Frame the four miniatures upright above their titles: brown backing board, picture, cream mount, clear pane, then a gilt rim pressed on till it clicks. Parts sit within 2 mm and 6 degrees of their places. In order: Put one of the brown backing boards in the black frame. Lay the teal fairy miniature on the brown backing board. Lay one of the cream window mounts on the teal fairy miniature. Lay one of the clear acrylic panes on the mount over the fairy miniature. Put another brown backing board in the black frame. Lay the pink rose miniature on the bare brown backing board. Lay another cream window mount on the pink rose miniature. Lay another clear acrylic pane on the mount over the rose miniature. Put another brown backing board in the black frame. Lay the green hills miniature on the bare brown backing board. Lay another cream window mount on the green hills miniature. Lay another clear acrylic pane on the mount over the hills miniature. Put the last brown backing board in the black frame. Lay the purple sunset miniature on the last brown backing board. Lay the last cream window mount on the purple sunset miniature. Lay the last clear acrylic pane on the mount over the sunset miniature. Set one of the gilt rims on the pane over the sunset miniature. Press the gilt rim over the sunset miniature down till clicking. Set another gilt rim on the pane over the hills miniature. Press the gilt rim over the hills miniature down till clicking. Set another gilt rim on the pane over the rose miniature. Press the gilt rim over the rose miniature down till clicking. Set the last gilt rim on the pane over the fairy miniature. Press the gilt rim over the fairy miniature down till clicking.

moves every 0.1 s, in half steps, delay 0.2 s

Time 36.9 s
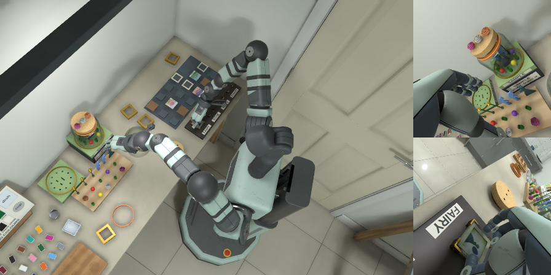C566 R542875430500600500444500417026t513513591i513566592m505538554r492535549e589767458 L462816370501600500596499471080t513510603i518411604m503411605r489410602e531741313

Rt499502500i500497500
Rt500499500i500499500
Ri500501500
Rt499499500
Rt500498500i500503500m500500501r500500501
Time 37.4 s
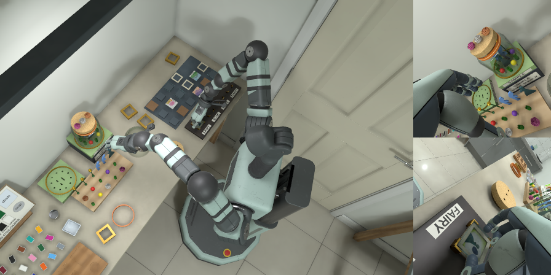C566 R542875430500600500444500417027t513512591i513566592m505538554r492535549e589767458 L462816370501600500596499471080t513510603i518411604m503411605r489410602e531741313

Rt500495502i500505502m500499504r500499503
Rt500495503i499506503m500500505r500499505
Rt500496503m500500505
Ri500502501m500500504r500500503
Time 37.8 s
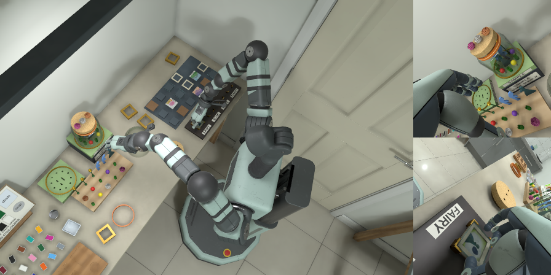C566 R542875430500600500444500417033t513508593i513571594m505537558r492534552e589767458 L462816370501600500596499471080t513510603i518411604m503411605r489410602e531741313

Rm500499503r500500502
R501494498
R501482498
R485476504
